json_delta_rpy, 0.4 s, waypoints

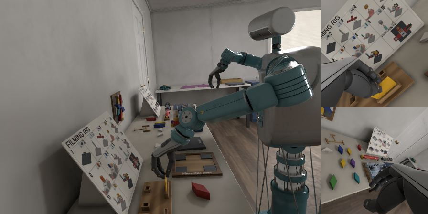R 408 -278 286, 0 0 -100, 82 -57 0, 31, tips 15 24 124, 24 69 126, 7 70 125. L 465 547 80, -1 0 -100, -94 -34 0, 0, tips 15 -41 124, 25 -54 126, 6 -54 125. Base. Camera 193 1166 454, 39 -90 -19, -92 -38 -8

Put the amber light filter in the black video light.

{"right": {"position": {"x": 0.0, "y": 0.0, "z": -0.1}, "grip": 0.33, "thumb": {"thumb_x": -0.8, "thumb_y": 0.0, "thumb_z": 0.0}, "index": {"index_x": 0.0, "index_y": 0.1, "index_z": 0.0}, "middle": {"middle_x": 0.0, "middle_y": 0.1, "middle_z": 0.0}}, "left": {"position": {"x": 0.9, "y": -5.9, "z": 50.9}, "thumb": {"thumb_x": 1.0, "thumb_y": -11.1, "thumb_z": -3.9}, "index": {"index_x": -1.7, "index_y": 6.4, "index_z": -2.3}, "middle": {"middle_x": 0.2, "middle_y": 4.8, "middle_z": -2.6}}, "base": {"forward": 0.2, "left": 0.0, "turn_left": 0.0}}
